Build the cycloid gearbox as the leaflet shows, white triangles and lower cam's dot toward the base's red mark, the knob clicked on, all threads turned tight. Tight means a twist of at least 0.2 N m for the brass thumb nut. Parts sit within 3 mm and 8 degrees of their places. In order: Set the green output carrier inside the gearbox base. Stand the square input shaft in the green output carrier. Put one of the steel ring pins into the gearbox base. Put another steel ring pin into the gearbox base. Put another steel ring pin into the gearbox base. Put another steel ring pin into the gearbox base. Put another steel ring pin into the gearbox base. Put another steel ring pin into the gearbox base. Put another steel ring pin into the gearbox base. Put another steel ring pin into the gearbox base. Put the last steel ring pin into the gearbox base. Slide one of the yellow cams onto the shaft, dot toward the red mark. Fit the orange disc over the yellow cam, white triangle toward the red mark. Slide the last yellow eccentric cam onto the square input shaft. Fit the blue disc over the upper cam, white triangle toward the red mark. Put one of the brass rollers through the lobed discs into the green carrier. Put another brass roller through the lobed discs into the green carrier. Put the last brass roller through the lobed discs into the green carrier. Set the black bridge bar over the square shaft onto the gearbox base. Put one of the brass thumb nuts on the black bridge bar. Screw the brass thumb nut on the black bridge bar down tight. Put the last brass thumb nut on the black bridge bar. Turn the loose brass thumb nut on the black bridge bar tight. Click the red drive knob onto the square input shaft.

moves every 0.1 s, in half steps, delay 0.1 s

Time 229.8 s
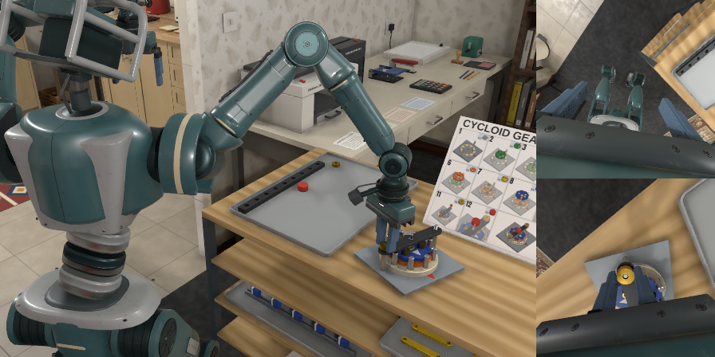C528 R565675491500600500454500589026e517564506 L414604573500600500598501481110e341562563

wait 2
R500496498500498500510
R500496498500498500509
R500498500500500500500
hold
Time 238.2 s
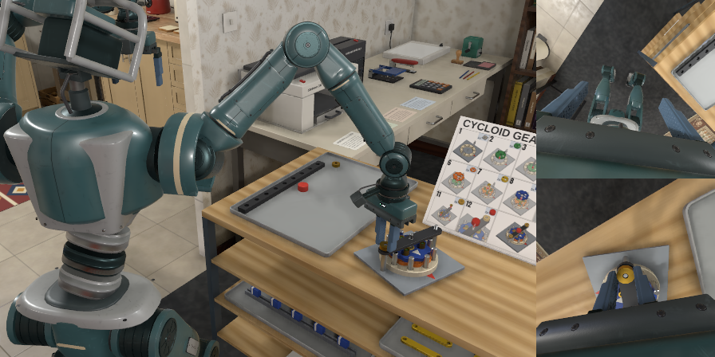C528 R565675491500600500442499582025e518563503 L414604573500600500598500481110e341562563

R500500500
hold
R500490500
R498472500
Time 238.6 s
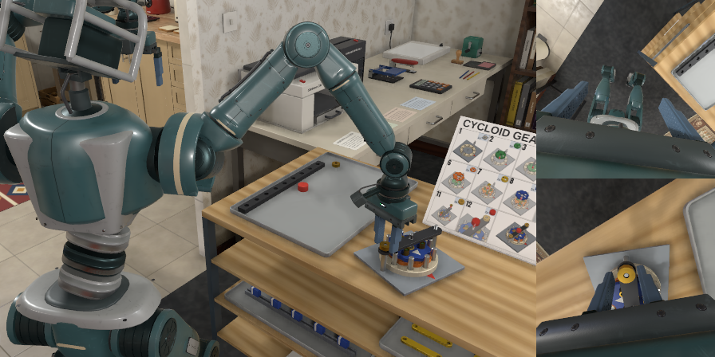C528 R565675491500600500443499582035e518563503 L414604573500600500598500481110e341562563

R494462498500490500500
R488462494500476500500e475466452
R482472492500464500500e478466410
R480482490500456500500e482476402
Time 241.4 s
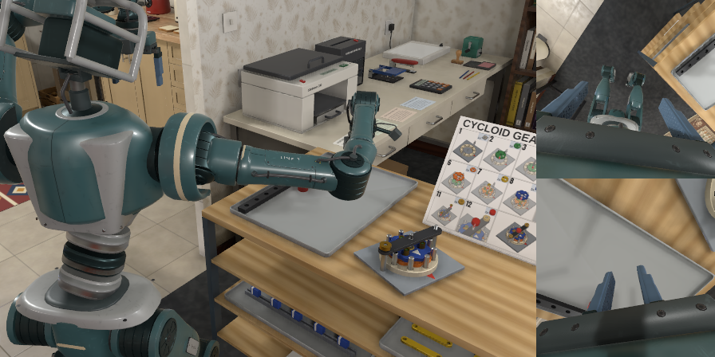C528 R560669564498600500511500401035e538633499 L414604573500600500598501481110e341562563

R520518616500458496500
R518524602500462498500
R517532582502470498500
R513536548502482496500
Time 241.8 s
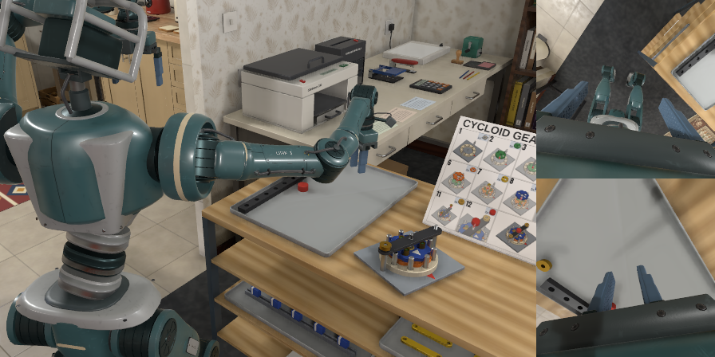C528 R563674588498600499541500409035e528632526 L414604573500600500598500481110e341562563

R510534516
R508522502
R504508500502500498500
hold
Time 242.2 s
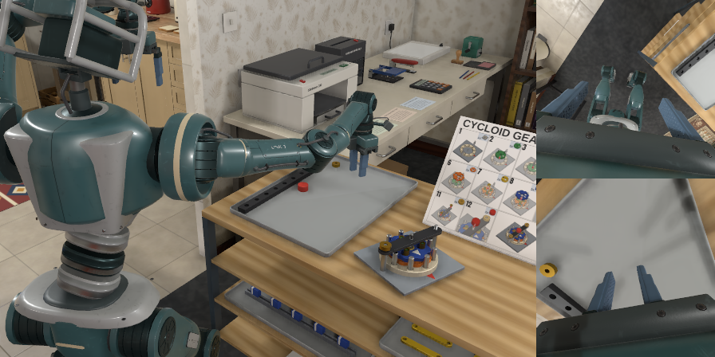C528 R565680592499600499546500411035e526633529 L414604573500600500598501481110e341562563

hold
B501500501
B505497511
B511492529
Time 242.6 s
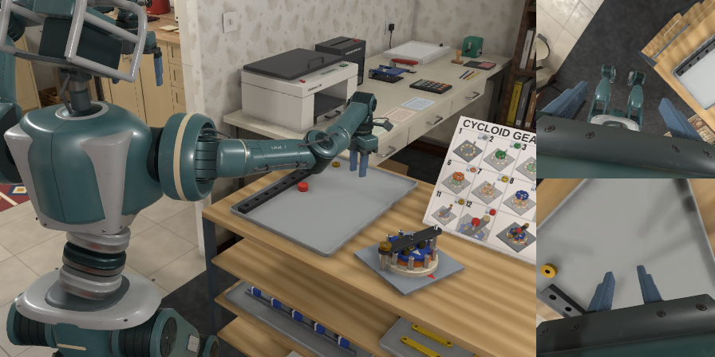C528 R565680593500600500546500411035e527633530 L413604573500600500598500481110e340562563

B517488544
B520487550
B518489544
B512493530
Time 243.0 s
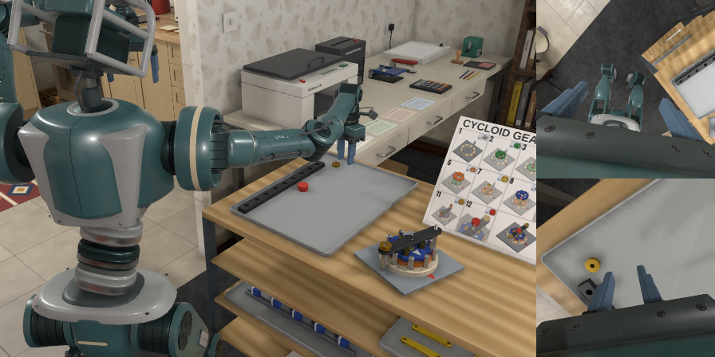C528 R555681620500600500557500418035e526633554 L408604580500600500600500494110e337562560

hold
hold
R500498498
hold
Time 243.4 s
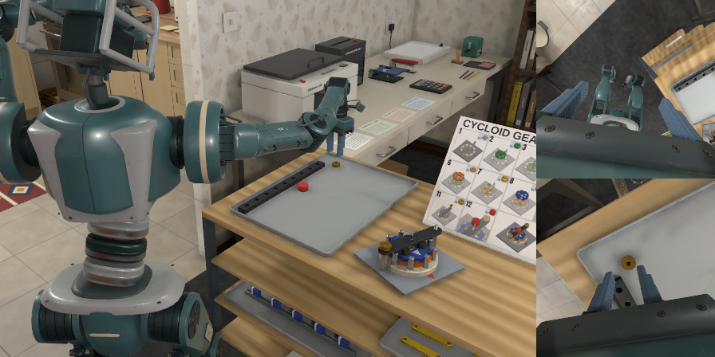C528 R552680627500600500560500420035e525633557 L406604582500600500600500498110e336562560

hold
hold
R502514500
R504530498
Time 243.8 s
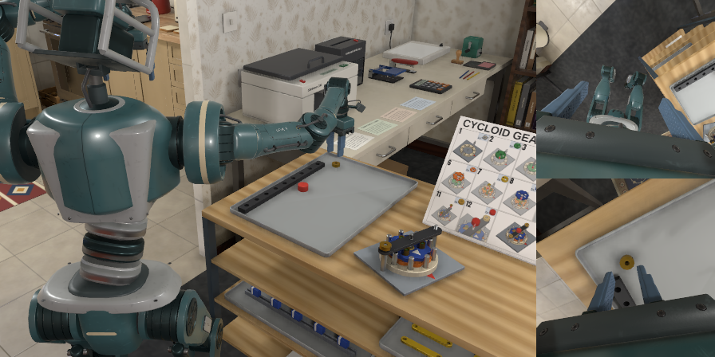C528 R552681627500600500560500420035e525633557 L406604582500600500600500498110e336562560

R504534498
R504530500
R502526500
R502522500500500500503
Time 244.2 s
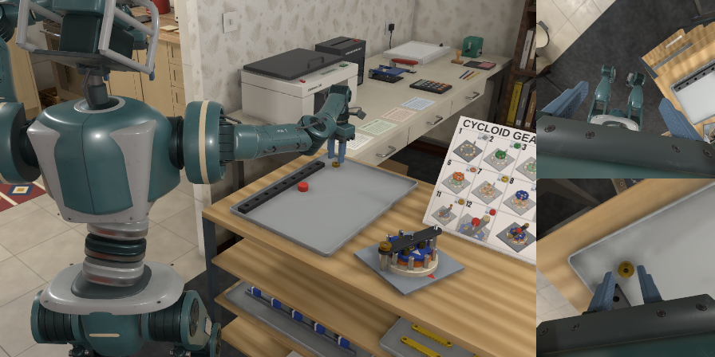C528 R553688627500600500560500420035e524636557 L406604582500600500600500498110e336562560

R500516500
R500510500500500500462
hold
R500502500
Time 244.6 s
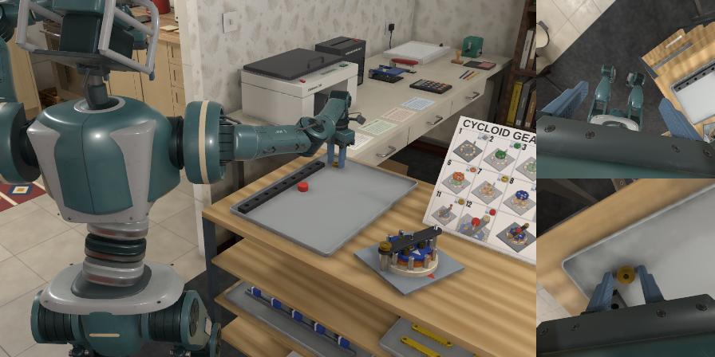C528 R553691627500600500560500420037e524636558 L406604582500600500600500498110e336562560

hold
hold
hold
R500498500
R500482500
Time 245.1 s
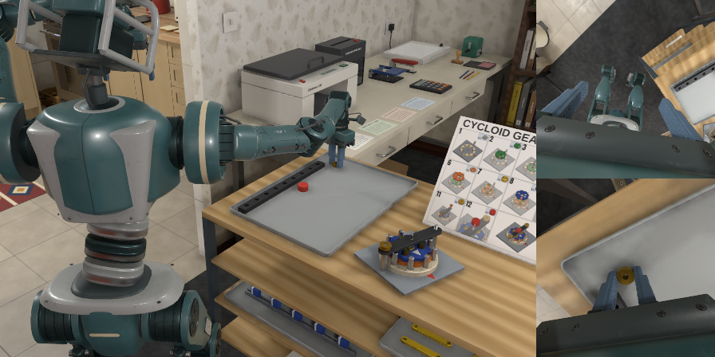C528 R553691627500600500560500420026e524636558 L406604582500600500600500498110e336562560

R502464496500498500500
R510456474500486500500
R521460448500472500500
R533468419500456502500
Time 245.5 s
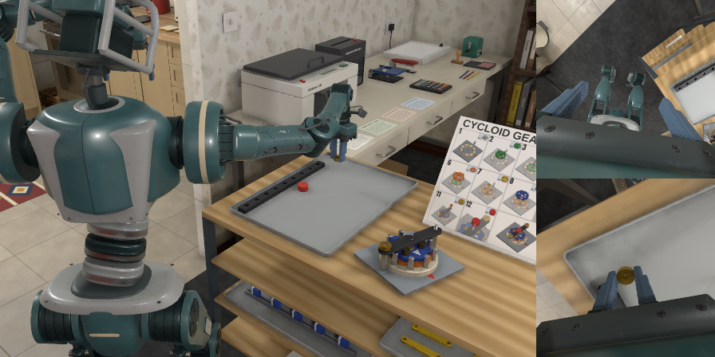C528 R555683621501600500569500427026e530635550 L406604582500600500600500498110e336562560

R542474397500444502500
R546478387500438502500
R546482385498436502500
R546482385498436504500
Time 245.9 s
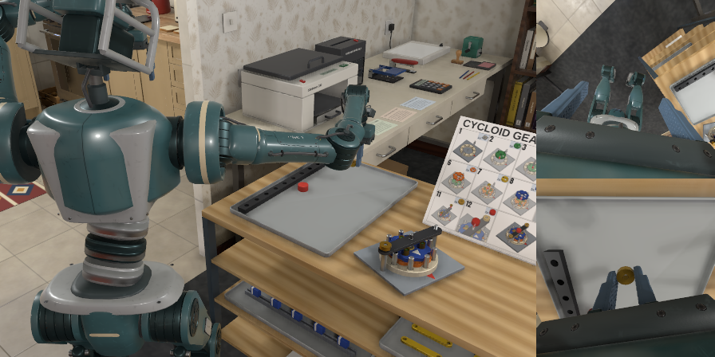C528 R565678597501600500594499465026e543630525 L406604582500600500600500498110e336562560

R546482383500436502500
R546480385500436502500
R546478385500436502500
R548478387500436502500
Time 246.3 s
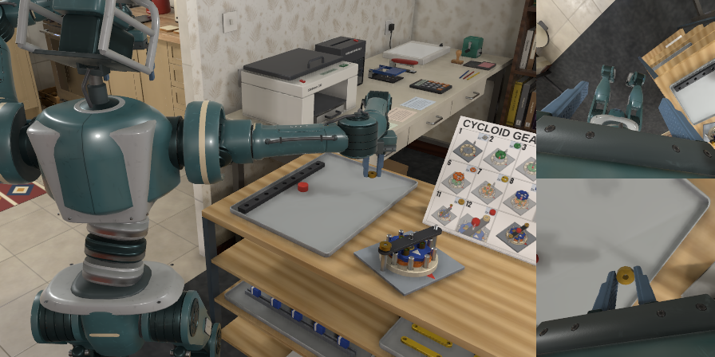C528 R575674572500600500599500514026e547607503 L406604582500600500600500498110e336562560

R548480385500438502500e479422434
R546482387500438502500e479448438
R546480385500436500500e477460438
R546480385500436500500
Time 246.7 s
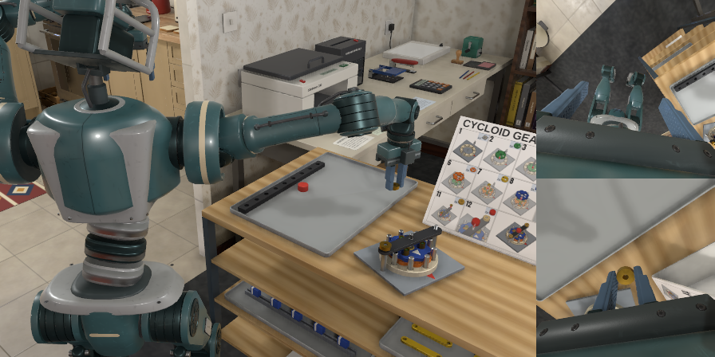C528 R585669546500600501581500558026e542593489 L406604582500600500600500498110e336562560

R546480387498436500500
R546482389498436500500
R544482393498438500500
R536484409500448500500
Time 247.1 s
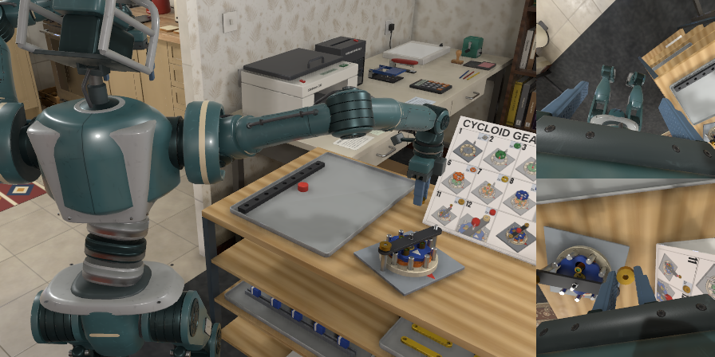C528 R594666524500600500550500587026e538590480 L406604582500600500600500498110e336562560

R529490429500460500500
R517504458498476500500
R506518482498488500500
R502522496
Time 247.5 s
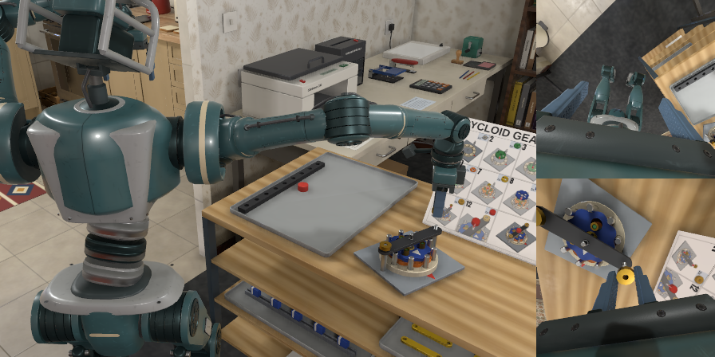C528 R599666511500600500526500597026e536592474 L406604582500600500600500498110e336562560

R502518500
R500510500
hold
hold
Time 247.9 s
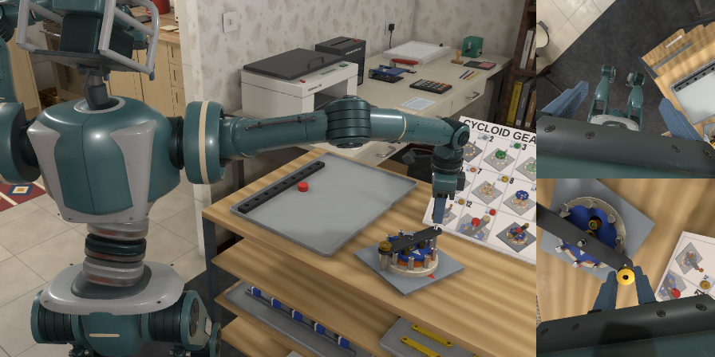C528 R599669511500600500525500597026e537593475 L406604582500600500600500498110e336562560

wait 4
R500500498
hold
hold
hold
R500510500
R500522500
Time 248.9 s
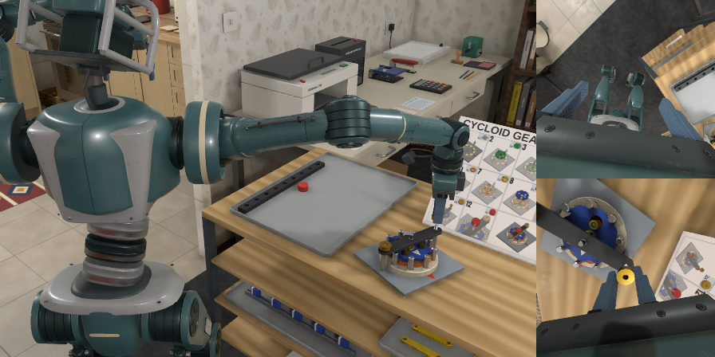C528 R599670510500600500525500597026e537593475 L406604582500600500600500498110e336562560

R500526502
R500522502
hold
R500502500
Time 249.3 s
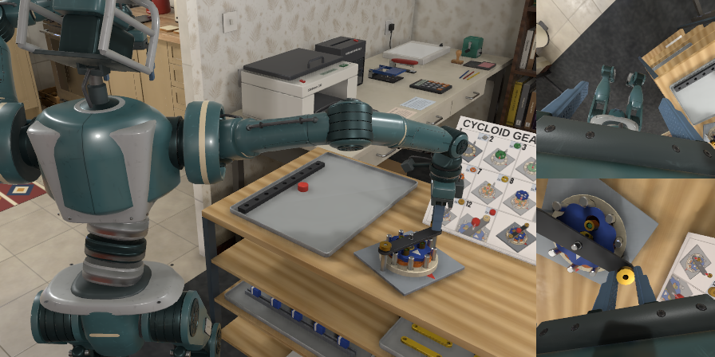C528 R599674511500600500526500597026e537594475 L406604582500600500600500498110e336562560

hold
hold
R500502500500550500500
R500502500500598500500e500490508
R500502500498612498500
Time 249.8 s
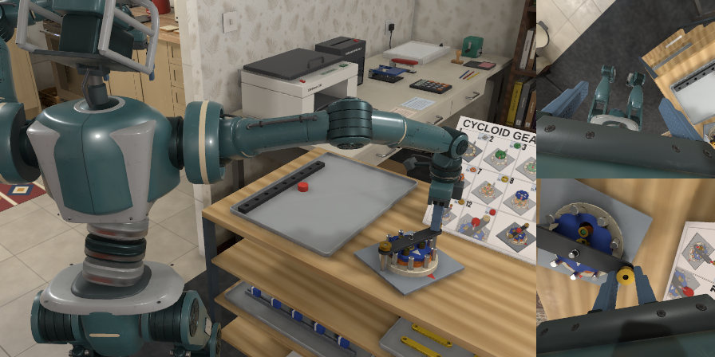C528 R599674511500600500559500581026e538593476 L406604582500600500600500498110e336562560

R500502500500616498500
R500502500500616498500
R500502500500614500500
R500502500500616500500
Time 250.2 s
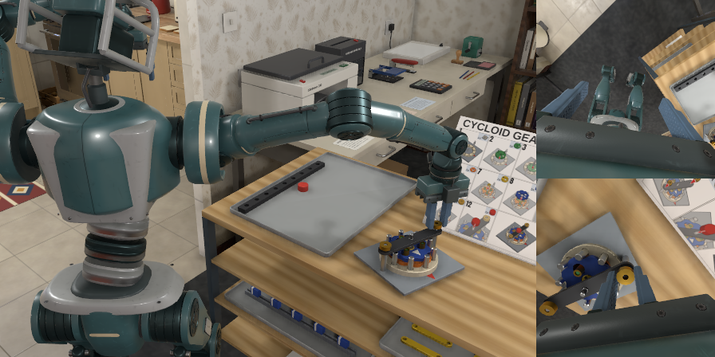C528 R599674511500600500600500505026e538589480 L406604582500600500600500498110e336562560

R500502498500616498500e500486514
R500502498500614498500
R500502498498614498500
R500502498498616500500
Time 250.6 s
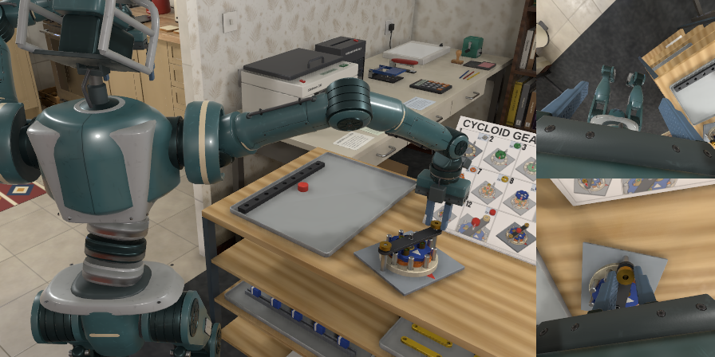C528 R599674511500600500568500426026e537586484 L406604582500600500600500498110e336562560

R500502498498616500500
R500502498498616498500
R500500498498616498500
R500500498498614500500
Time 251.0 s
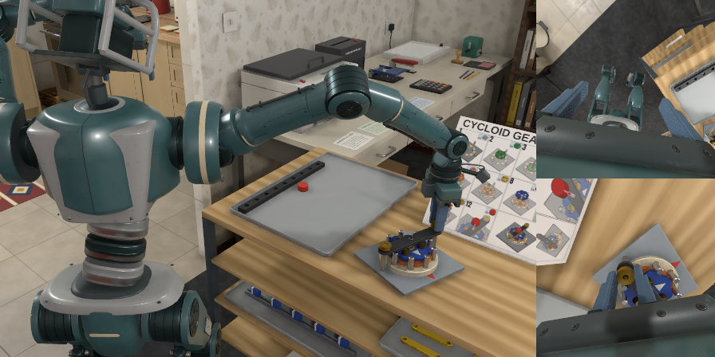C528 R599674511500600500484500401026e537582490 L406604582500600500600500498110e336562560

R500500496498614500500
R500500496498616498500
R500500496498616498500
R500500496498616500500e500492528
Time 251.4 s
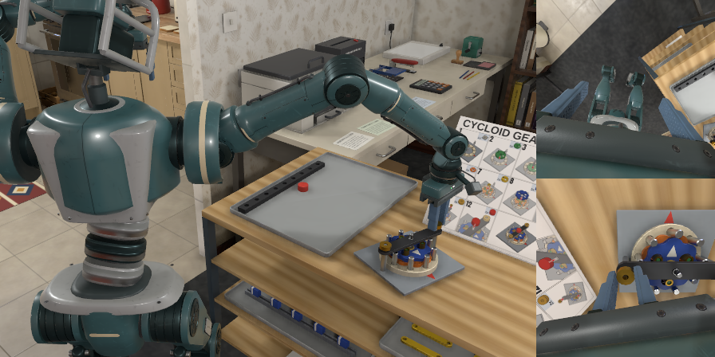C528 R599674511500600500420500440026e537580496 L406604582500600500600500498110e336562560

R500500496500614500500
R500500496500614498500
R500500496498616498500
R500500496498616500500
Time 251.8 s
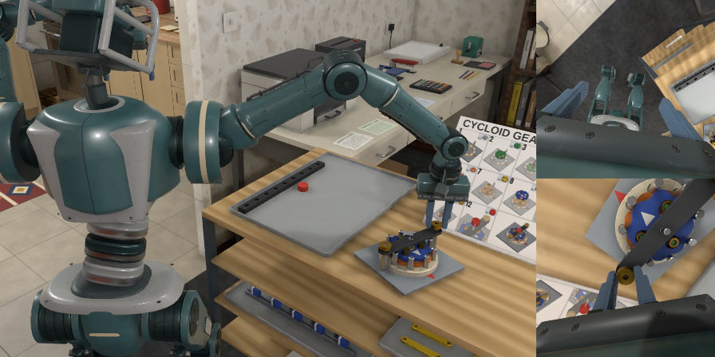C528 R599674511500600501403500524026e537578502 L406604582499600500600501498110e336562560

R500500496498616500500
R500500496498616500500
R500498496498608498500
R500498496498564498500
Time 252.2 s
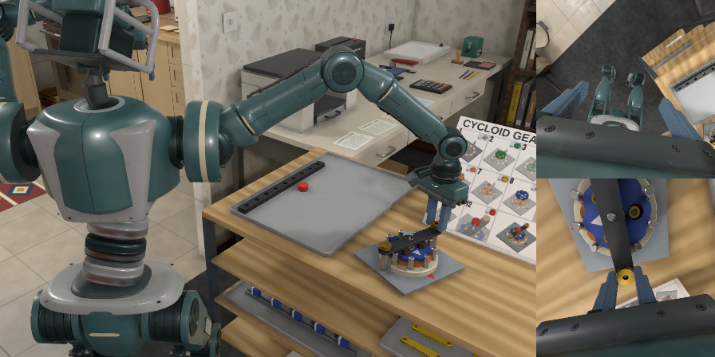C528 R599675511500600501466499594026e537578513 L406604582499600500600501498110e336562560

R500498496498522500500
hold
hold
R500498496498498500510
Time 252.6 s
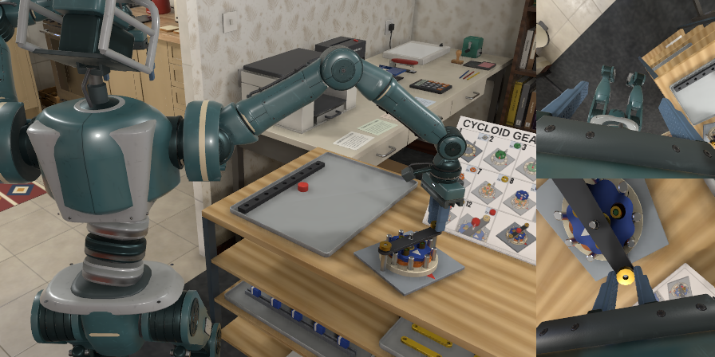C528 R599675511500600500476500597026e537578514 L406604582500600500600500498110e336562560

R500498496498498500509
R500500498500498500500
hold
R500500500500492500500
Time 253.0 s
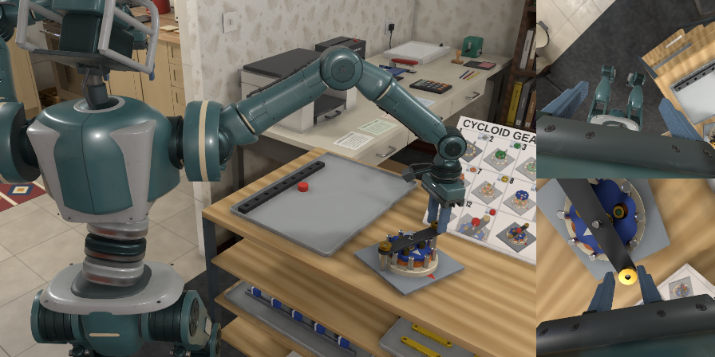C528 R599674510500600500475500597035e537578514 L406604582500600500600500498110e336562560

R500500500500450500500
R500500500500406502500
R500500500500390502500
R500500502500386500500
